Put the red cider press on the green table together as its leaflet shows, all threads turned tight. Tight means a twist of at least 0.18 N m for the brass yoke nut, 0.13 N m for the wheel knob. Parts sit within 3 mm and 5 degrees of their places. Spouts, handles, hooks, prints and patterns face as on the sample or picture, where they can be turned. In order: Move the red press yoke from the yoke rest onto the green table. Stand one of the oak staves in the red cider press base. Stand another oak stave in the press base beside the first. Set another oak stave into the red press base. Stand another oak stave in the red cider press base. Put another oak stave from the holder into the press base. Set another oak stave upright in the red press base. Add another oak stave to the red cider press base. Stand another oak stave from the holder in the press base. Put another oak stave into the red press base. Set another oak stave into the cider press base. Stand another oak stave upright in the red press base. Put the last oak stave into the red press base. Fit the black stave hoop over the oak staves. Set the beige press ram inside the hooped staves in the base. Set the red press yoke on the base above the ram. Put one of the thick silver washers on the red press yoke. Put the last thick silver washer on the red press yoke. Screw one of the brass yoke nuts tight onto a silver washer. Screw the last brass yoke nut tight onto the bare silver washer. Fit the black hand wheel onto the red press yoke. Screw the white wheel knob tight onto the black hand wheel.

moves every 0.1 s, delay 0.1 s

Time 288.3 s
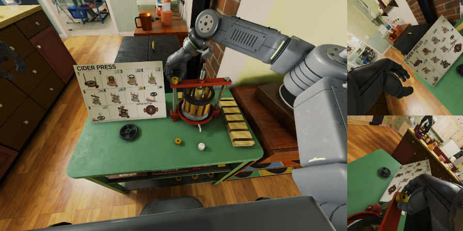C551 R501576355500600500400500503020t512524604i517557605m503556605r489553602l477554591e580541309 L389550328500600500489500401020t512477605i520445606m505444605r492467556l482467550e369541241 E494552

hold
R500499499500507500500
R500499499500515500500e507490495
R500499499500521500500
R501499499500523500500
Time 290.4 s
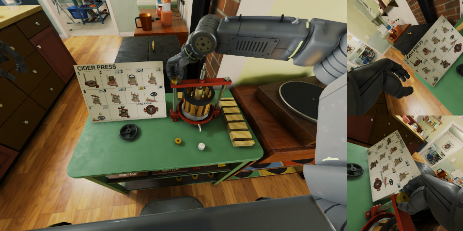C551 R501576355499600500429499570021t511523604i519556605m503557605r489553602l477554591e584529304 L389550328500600500489500401020t512477605i520445606m505444605r492467556l482467550e369541241 E494552

hold
R501499500t509520494i498490497m500494498
Rt503506499i499497500m500498500
Rt500499500i500501500m500501500r500501500l500501500
Rt500499500i500502500m500502500r500502500l500502500
Rt500499500i500502500m500502500r500503500l500503500
Rt501499500i500503500m500503500r500503500l500503500
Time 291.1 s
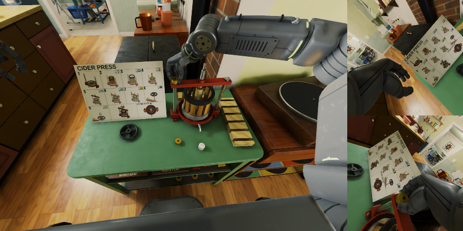C551 R501576355499600500428500570025t510521605i519558605m503558606r489553602l477555591e584529304 L389551328500600500489500401020t512477605i520445606m505444605r492467556l482467550e369541241 E494552

R501499499t501493500i500506500m500506500r500508500l500508500
Rt502492500i499507500r500509500l500509500
Rt501494500i499504500m500503500l500508500
Rt501498500i499501500r500504500
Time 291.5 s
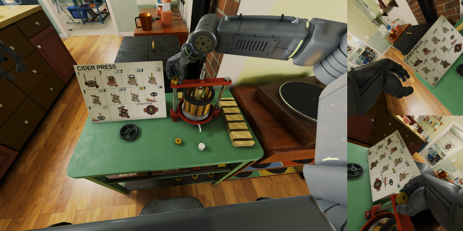C551 R501576355499600500429500570036t511515605i519563605m503564606r489561602l477562592e584529304 L389551328500600500489500401020t512477605i520445606m505444605r492467556l482467550e369541241 E494552

R501497499
R501485498500499500500t501501500
R502474493500498500500
R504477475500494500500
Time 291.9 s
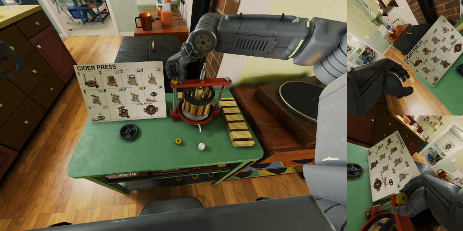C551 R501574355500600500428500570038t512514605i518565605m503564606r489565602l477566591e584528304 L389550328500600500489500401020t512477605i520445606m505444605r492467556l482467550e369541241 E494552

R506489454500490500500e520494486
R507503439500487500500e526499484
R508513433500485500500e527503483
R508523433500484500500e525510486
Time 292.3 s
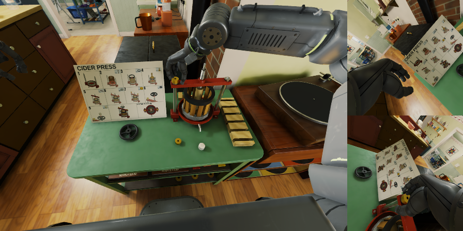C551 R502570344500600500422500563038t513514605i518565605m503564606r489565602l477566591e590526300 L389551328500600500489500401020t512477605i520445606m505444605r492467556l482467550e369541241 E494552

R507531437499484500500e522514489
R506542446499484500500e517519494
R505553457499484500500e512524499
R504562471499484500500e505531505
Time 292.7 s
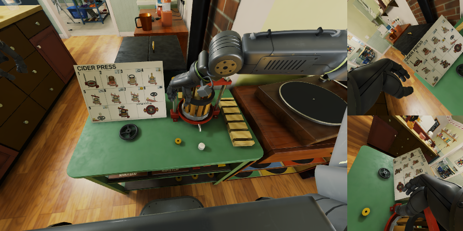C551 R503579324500600501413499549038t513514605i518565605m503564606r489565602l477566591e597530296 L389550328500600500488500401020t512477605i520445606m505444605r492467556l482467550e369541241 E494552

R502567483499485500500e500534509
R502570492499485500500e495535511
R501570496500485500500e494535511
R501564497500486500500e493532510
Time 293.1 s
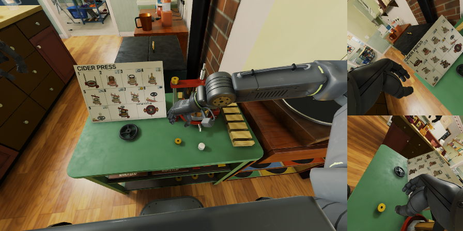C551 R504600317500600500405500532038t513514605i518565605m503564606r489565602l477566591e598540298 L389551328500600500489500401020t512477605i520445606m505444605r492467556l482467550e369541241 E494552

R501557498500487500500e490527510
R501544498500490500500
R501532499501493500500
R501519499
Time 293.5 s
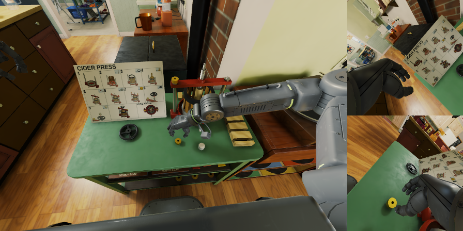C551 R504620316500600499402500518038t513514605i518565605m503564606r489565602l477566591e595550301 L389551328500600500489500401020t512477605i520445606m505444605r492467556l482467550e369541241 E494552

hold
hold
R501500499
hold
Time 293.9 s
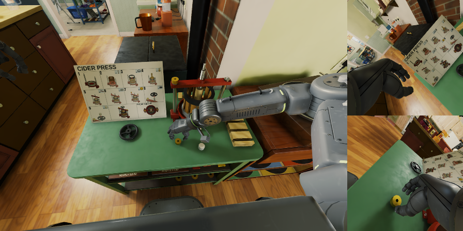C551 R504625316500600500401500515038t513514605i518565605m503564606r489565602l477566591e595552302 L389551328500600500489500401020t512477605i520445606m505444605r492467556l482467550e369542241 E494552

hold
R500507499
R500514500499500501500
R500519500
R501520499t500503500i500497500m500497500r500497500l500496500
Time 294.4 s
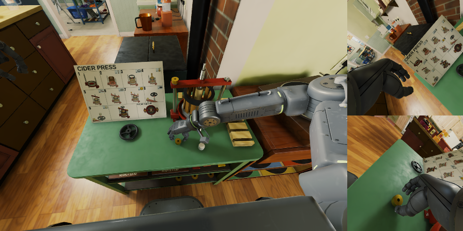C551 R504628316500600500401500515038t513514605i518565605m503564606r489565602l477566591e594553302 L389551328500600500489500401020t512477605i520445606m505444605r492467556l482467550e369542241 E494552

R501515499t500509500i500491500m500491500r500492500l500491500
Rt500505500i500495500m500496500r500494500l500494500
R500503499t500507499i500497499m500498499r500494500l500495500
Rt501511498i500495499m500497499r500495500l500496500
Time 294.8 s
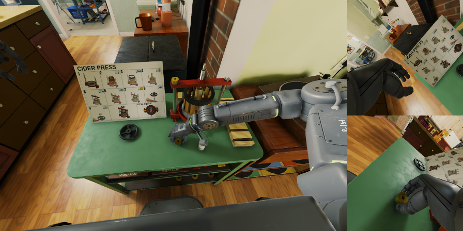C551 R504632316499600499401500515026t513520605i518559606m503559606r489558602l477559591e593557303 L389551328500600500489500401020t512477605i520445606m505444605r492467556l482467550e369542241 E494552

Rt501514496i499493498
Rt501511497
Rt501511497i499491498m500496499r500498500l500498500
Rt500506499i500492499m500497499
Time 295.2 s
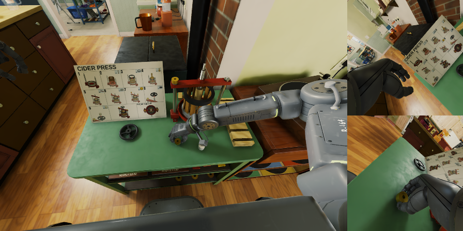C551 R504633316499600499401500515022t513524604i517559605m503557605r489554602l476556592e593557303 L389551328500600500489500401020t512477605i520445606m505444605r492467556l482467550e369542241 E494552

R501493499
R501482499t500507498
R501467500500501500500t500508498i500494499
R502452500500503500500e509471494
